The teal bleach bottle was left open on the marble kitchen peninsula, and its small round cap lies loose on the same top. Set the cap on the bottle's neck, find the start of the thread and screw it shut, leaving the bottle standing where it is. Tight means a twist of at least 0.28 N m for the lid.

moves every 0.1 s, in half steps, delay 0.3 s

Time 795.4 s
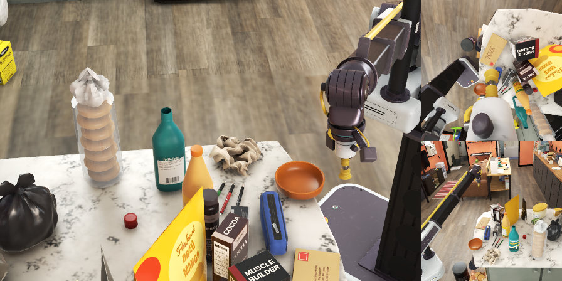C539 R564727499507599488413500450040e569688526

hold
R487502509500490502500
R466504521497476506500
R439506537491458513500
R419508549482442524500
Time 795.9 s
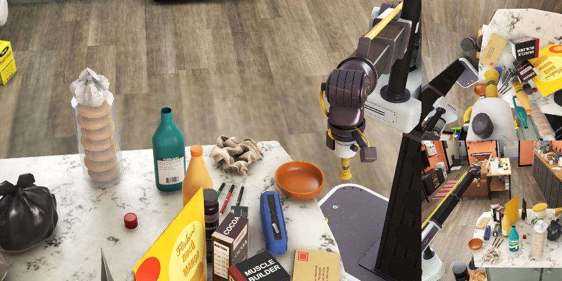C539 R563727499507599488414500449040e569688527

R413508555477438534500
R417508553474442540500
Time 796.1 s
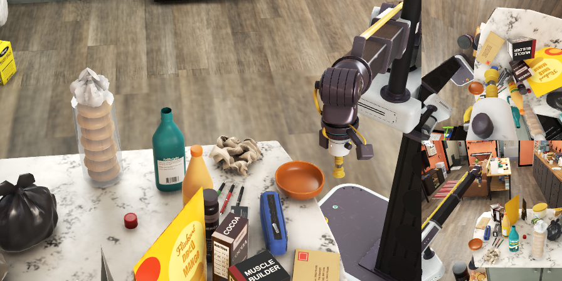C539 R558728503505599486422495438040e565689531

R424508547476450544500
R426508546478452546500
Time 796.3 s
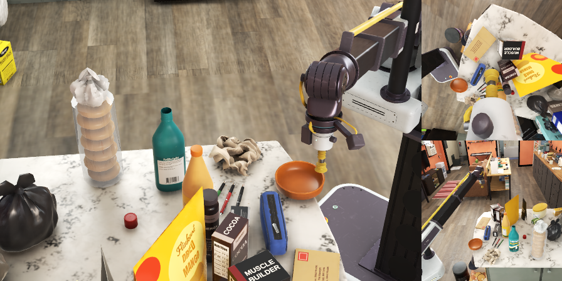C539 R549729508498598479439482423040e560691539

R422508547484452549500
R413508553489446551500
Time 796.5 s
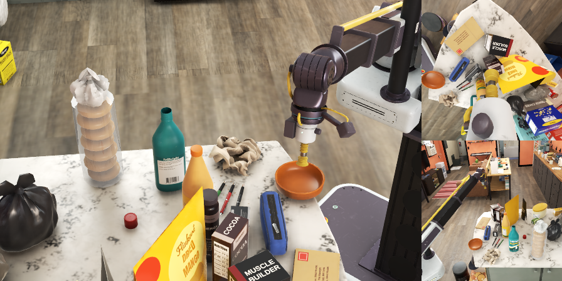C539 R541730513489594469457467416040e557693549

R407510558500442550500
R402510560512442545500
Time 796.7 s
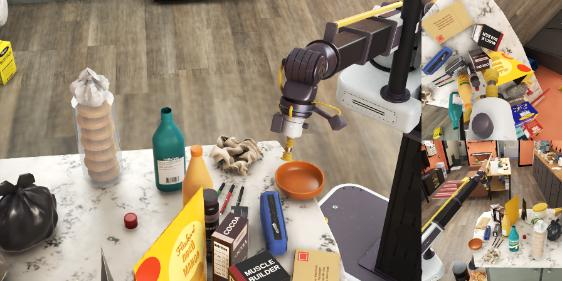C539 R533730518479589460478456413040e555696557

R402510560522442542500
R400510559526440542500
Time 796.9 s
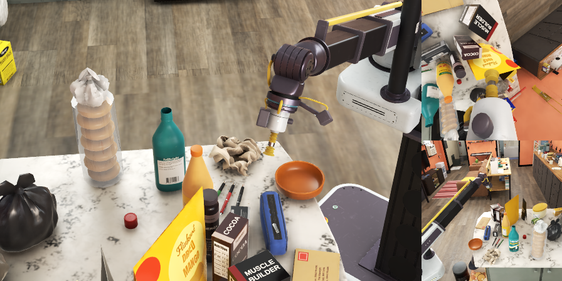C539 R524731523472585454504454412040e549699565

R400510561529440541500
R400510561531440541500
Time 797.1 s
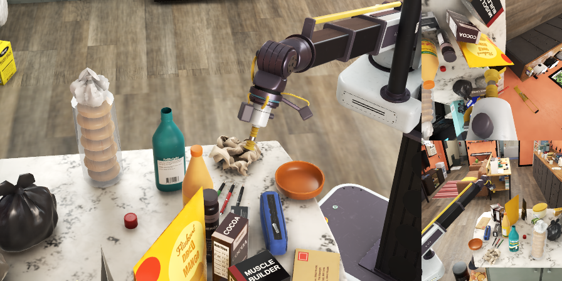C539 R514732529469583454528462412040e542701571

R402510560531442539500
R402510560533442539500
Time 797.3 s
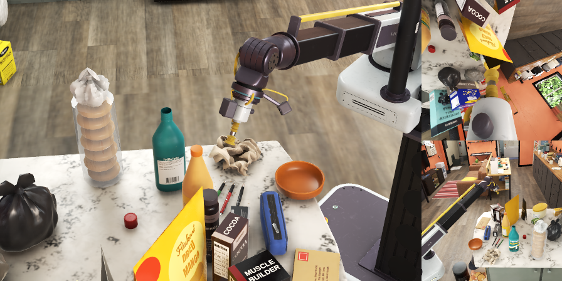C539 R503734536466583456551476417040e534702576

R400514559533442537500
R402518560535440537500
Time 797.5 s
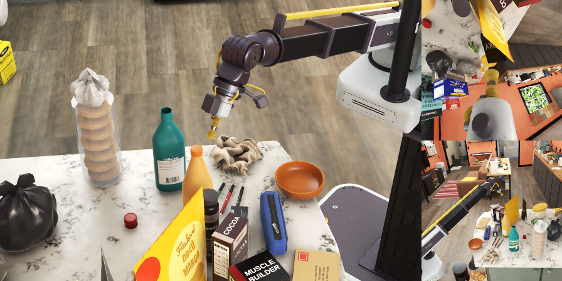C539 R494735542464583457569493428040e526703580

R402526560535440535500
R405534558535440535500
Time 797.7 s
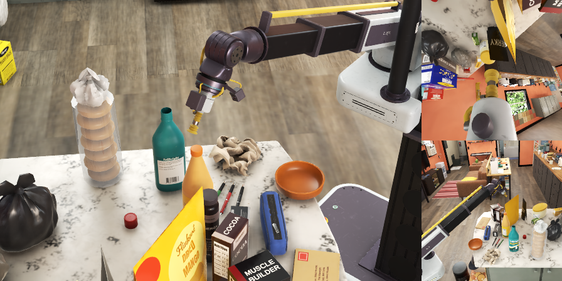C539 R483736548462583459582510443040e518704584

R411546554537438531500
R417556551544438528500
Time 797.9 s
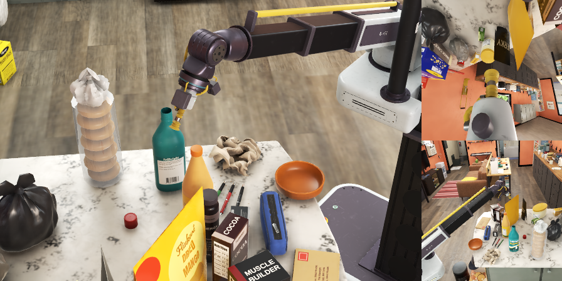C539 R473738554460583461589526464040e510706589

R424570547551436519500
R430580542555434509500
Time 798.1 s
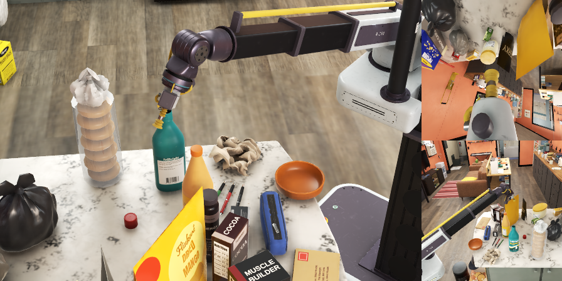C539 R464743559459583463591539487040e502710593

R443586535556434501500
R456588526555434493500
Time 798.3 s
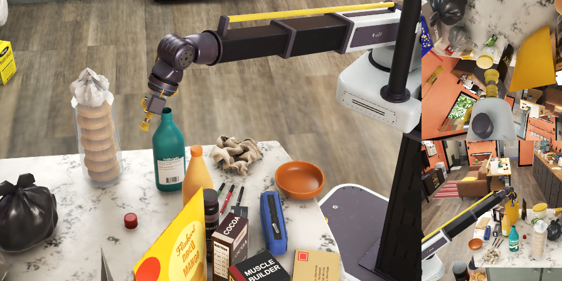C539 R456750564460586468588546515040e494715595

R468592519553432487500
R475594516550432482500
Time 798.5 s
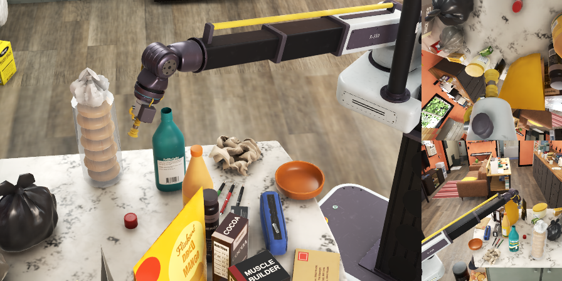C539 R450758568466591477581541543040e486720594

R483602513546428480500
R487606507540424477500
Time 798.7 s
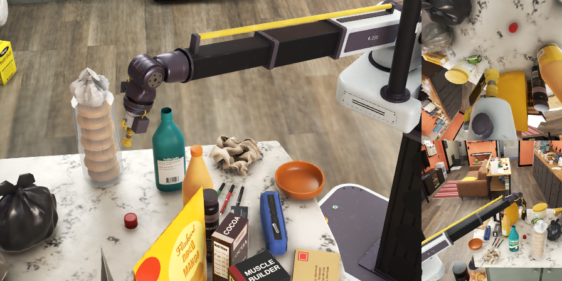C539 R446768570474596487569527567040e478726591

R494612503532430479500
R498616502519448486500
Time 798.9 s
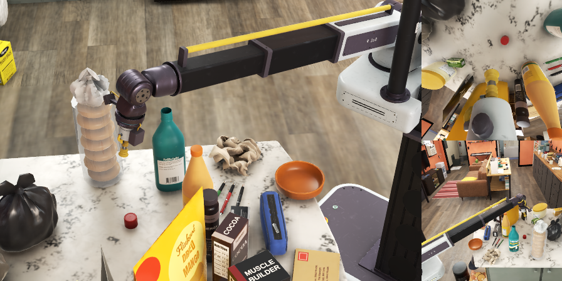C539 R444778571483598498552511585040e472734587

R502606502509472493500
R502592500504488496500
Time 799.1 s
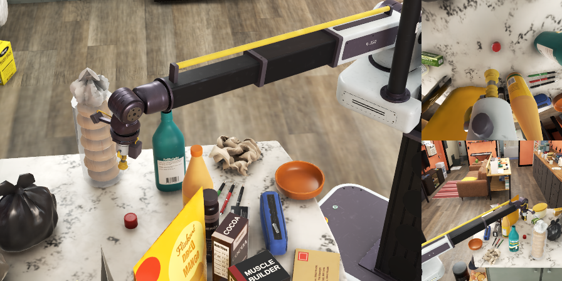C539 R443789572490599507528496596040e468744584

R500572500
R500556500
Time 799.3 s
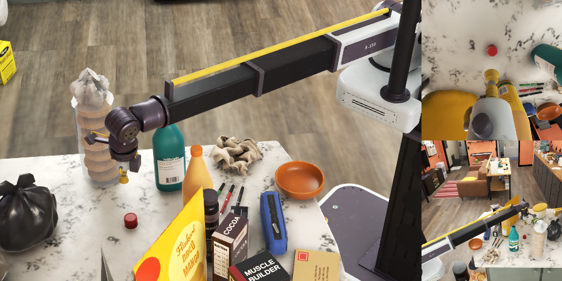C539 R443801572492599509517492598040e467754583

R500532500
R500514500
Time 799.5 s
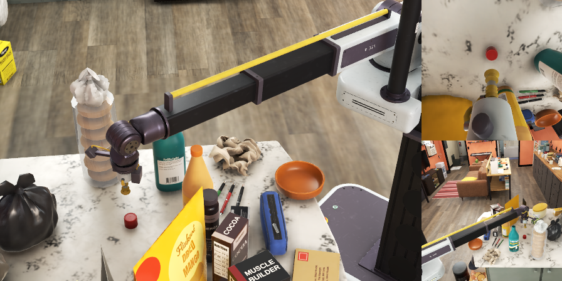C539 R443809572493599510515491598040e467762582

hold
hold
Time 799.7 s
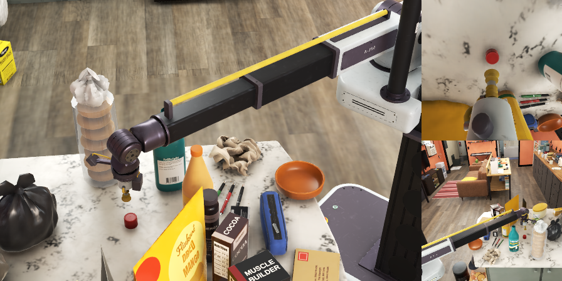C539 R443813572493599510515491598040e467765582

hold
R500502500500500500460
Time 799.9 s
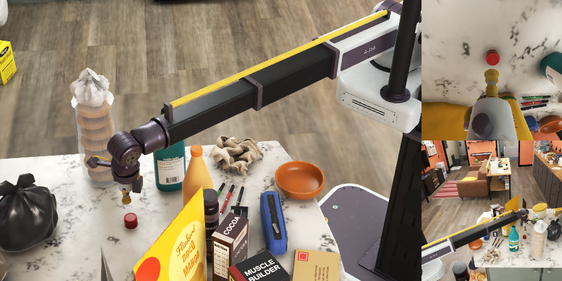C539 R443813572493599510515491598040e467765582

R502514504
R503532506
R505552508
R505564507
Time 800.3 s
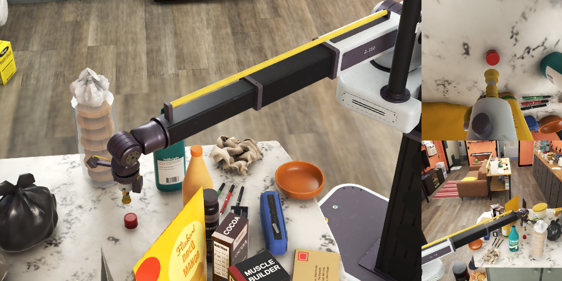C539 R443813572493599510515491598040e467766582

R504560504
R502542502
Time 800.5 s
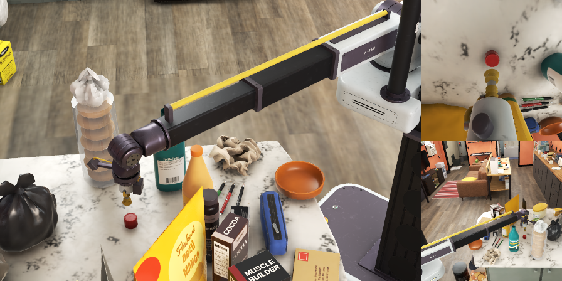C539 R444817573493599510515491598000e467771583

R500524502
R500518500
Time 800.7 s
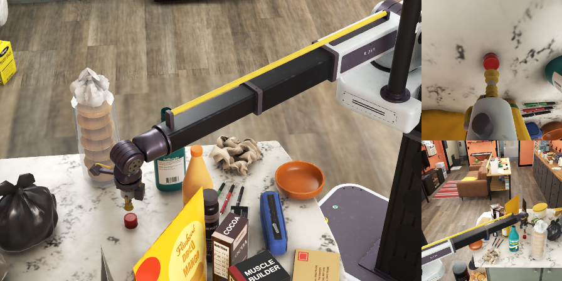C539 R444824573493599510515491598000e468777583

R500514500
R502508500
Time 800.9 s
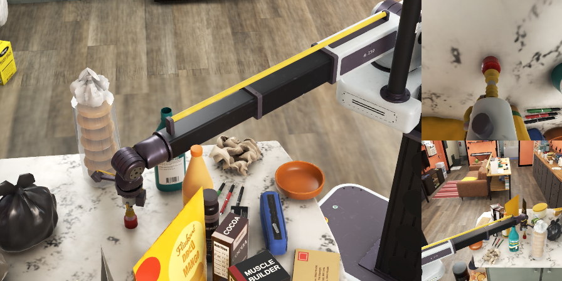C539 R444828573493599510515491598000e468779584

R502506500
hold
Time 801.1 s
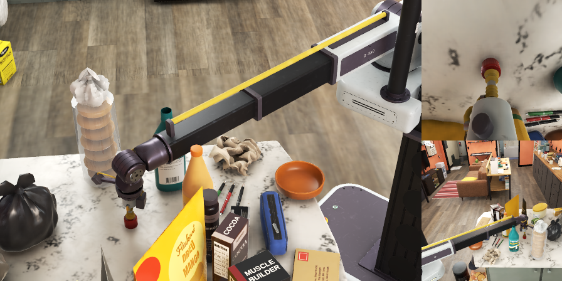C539 R444829573493599510515491598000e468780584

hold
R502492500
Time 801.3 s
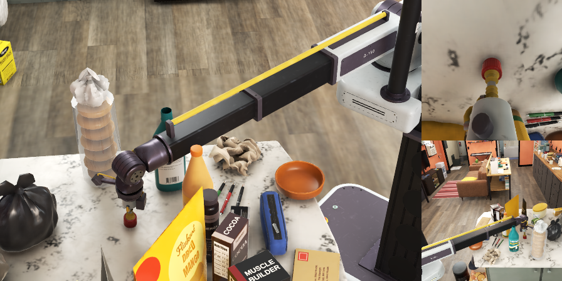C539 R444830573492599510515491598000e468781584

R502476500500498500500
R500450500
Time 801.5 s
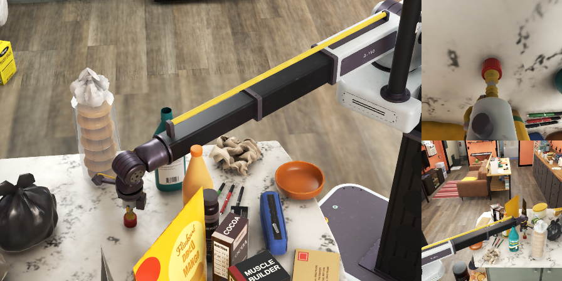C539 R444830573492599510515491598000e468781584

R500430500500496500500
R500412500500496500500
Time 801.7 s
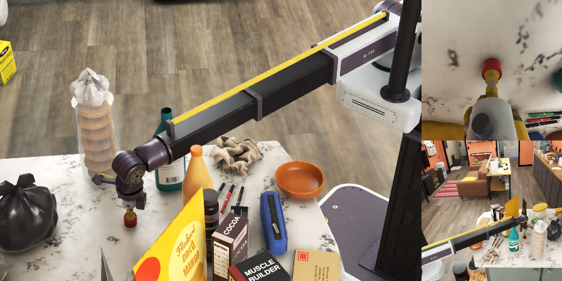C539 R444828573493599510515491598000e468779584

R500398500500494500500
R500390500496496498500
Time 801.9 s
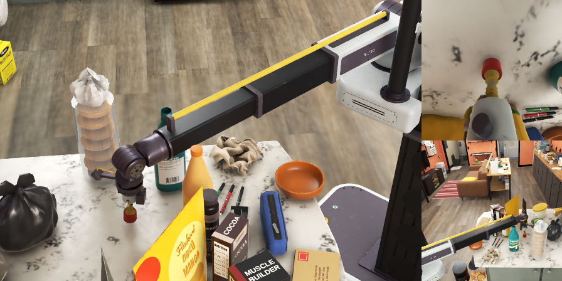C539 R444821573492599510514491599000e468773584

R500390500495496493500
R500390504491498491500
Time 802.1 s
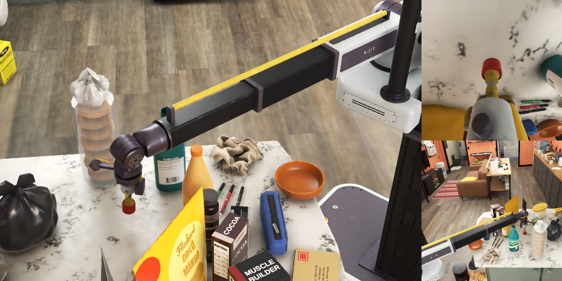C539 R444811573492599510512491599000e468764584

R503392506489498491500
R507392511491498491500
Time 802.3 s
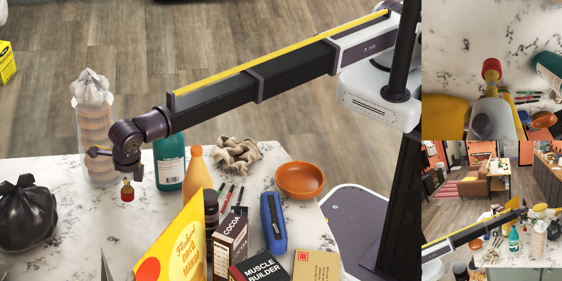C539 R444800573494600508511493599000e467753585

R511392517493498493500
R514394525494496495500
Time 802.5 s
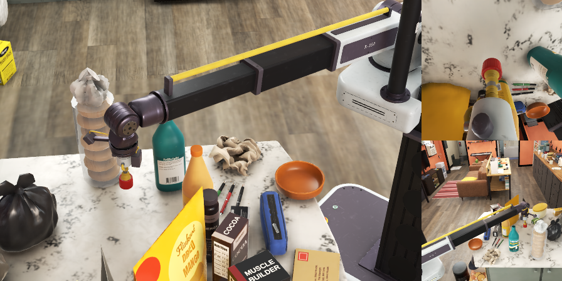C539 R445789574497600504510497599000e466743587

R521398534
R528406543
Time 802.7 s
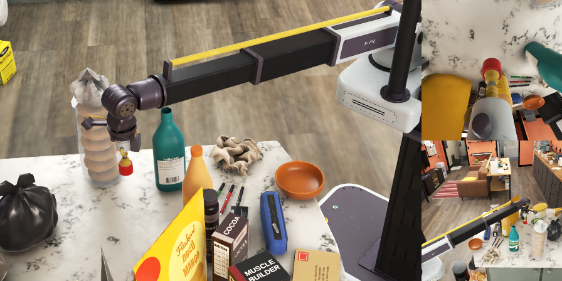C539 R446778575499600501509499600000e466733589

R536412551500498500500
R541426564
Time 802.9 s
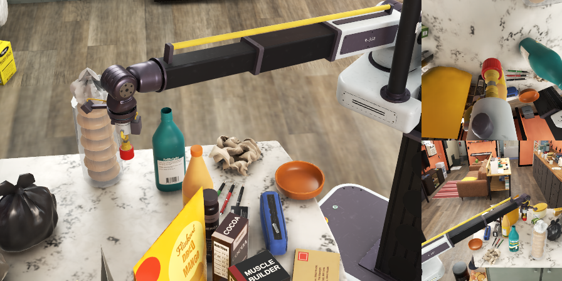C539 R447767579500600500508500600000e467724593

R548436575500498500500
R553452583
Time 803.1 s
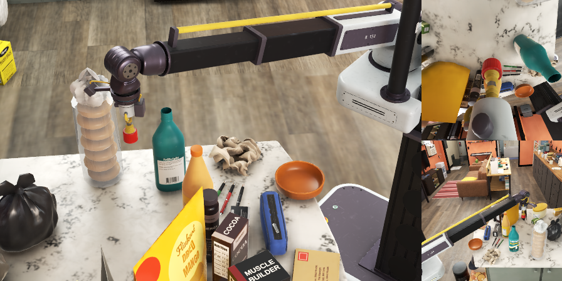C539 R451758584500600499507501600000e471716598

R555466585
R549480577
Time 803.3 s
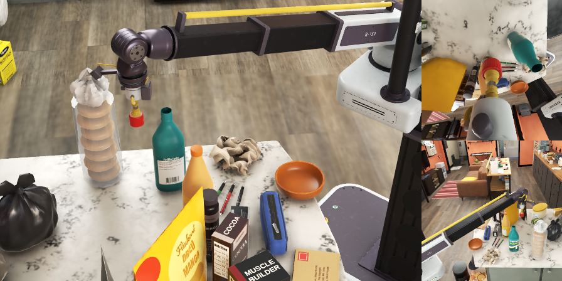C539 R456752591500600499506501600000e476710605

R544490568
R533498553
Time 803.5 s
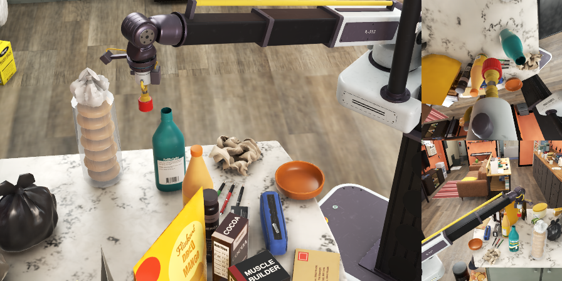C539 R461748600500600499506501600000e481707613

R525500538
R516500524
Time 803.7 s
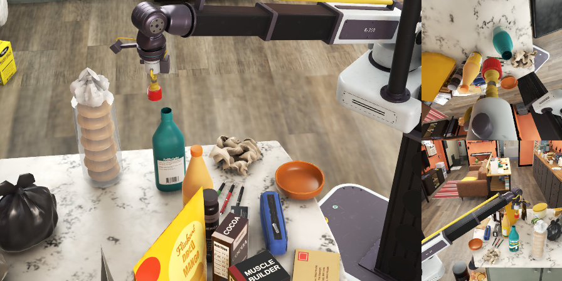C539 R466747607500600499506501600000e486706620

R509500513
hold
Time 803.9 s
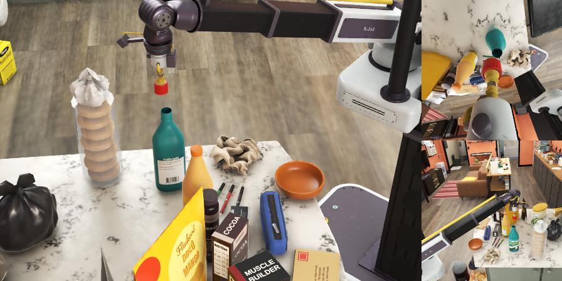C539 R468747611500600499506501600000e489706624

hold
hold
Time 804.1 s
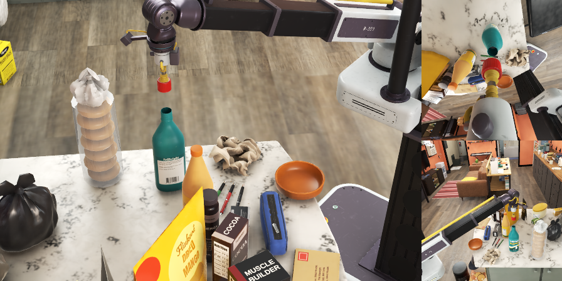C539 R470747612500600499506501600000e490706625

R500514500
R500532500
R500556500502500500500
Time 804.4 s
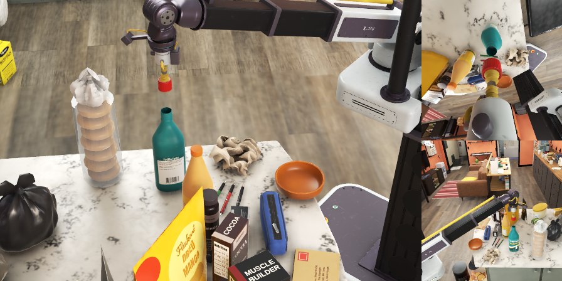C539 R470747613500600500506500600000e490706625

R500568500
R500562500
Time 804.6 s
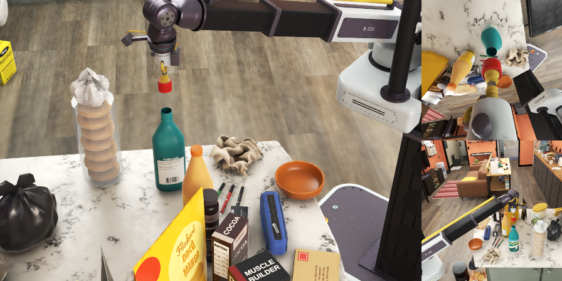C539 R470750613500600500506500600000e490709625

R500542500
R500526500
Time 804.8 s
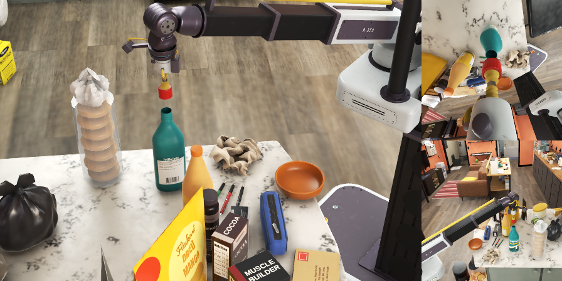C539 R470757613500600500506500600000e490715625

R500516500
hold
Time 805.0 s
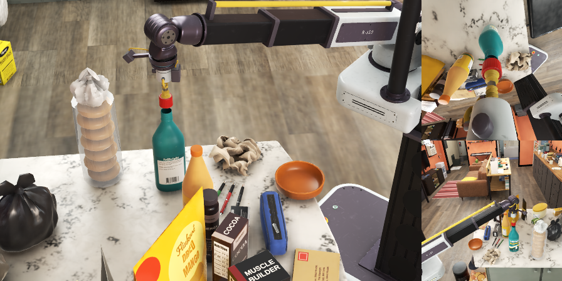C539 R470761613500600500506500600000e490719625

R500502500
R500500500
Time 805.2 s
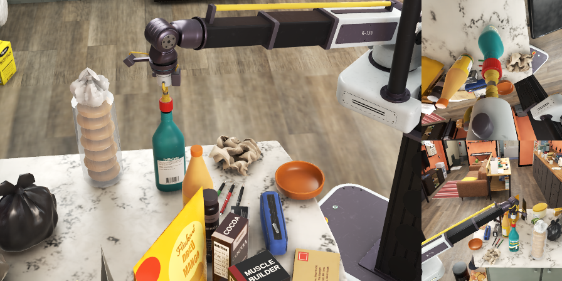C539 R470763612500600500506500600000e490721625

hold
hold
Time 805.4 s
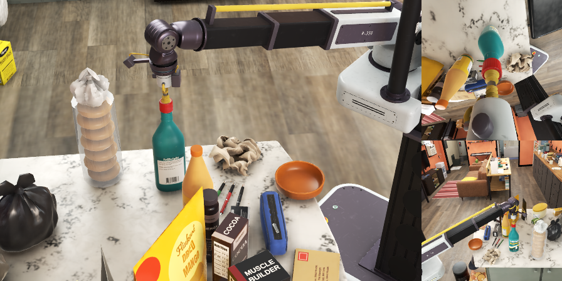C539 R470763612500600500506500600000e490721625

hold
R500500498
R500504498
R500508498
R500512500
R500512500
